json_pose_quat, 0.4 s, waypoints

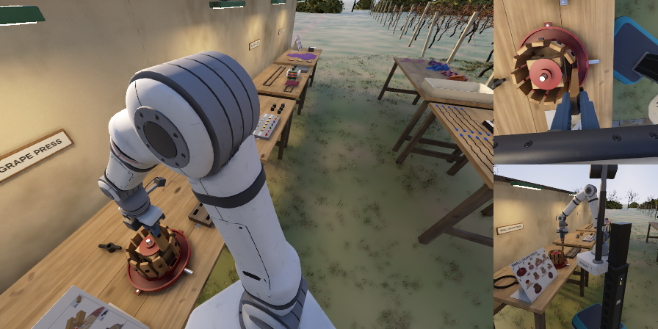R 404 211 295, 0 -1 -100, -79 -61 1, 11. Base. Camera -5 108 844, 64 -38 -67, -50 -86 0
{"arm": {"position": [0.404, 0.211, 0.295], "rotation": [0.004, 0.897, -0.442, 0.000], "gripper": 0.011}, "base": [0.000, 0.000, 0.000]}

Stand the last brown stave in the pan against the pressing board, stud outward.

{"arm": {"position": [0.403, 0.214, 0.196], "rotation": [0.003, 0.897, -0.442, -0.002], "gripper": 0.000}, "base": [0.000, 0.000, -0.001]}
